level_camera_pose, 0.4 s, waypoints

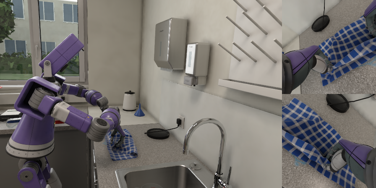R -159 580 1223, -41 90 -15, 85 44 29, 19, tips 15 30 125, 21 64 125, 4 64 125, -13 64 122. L -225 564 1428, -25 97 -7, -93 -26 -27, 0, tips 15 -44 124, 22 -51 126, 2 -47 124, -13 -47 122. Camera 1524, 1 19 98, 100 -4 0
R460645556459590485585544529019t500500500i500500500m500500500r500500500 L444641607475597493407474473000t500500500i500500500m500500500r500500500

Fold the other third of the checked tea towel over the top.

R458645555447581475573559534019 Lt505467482i497523488m502508496r500499500
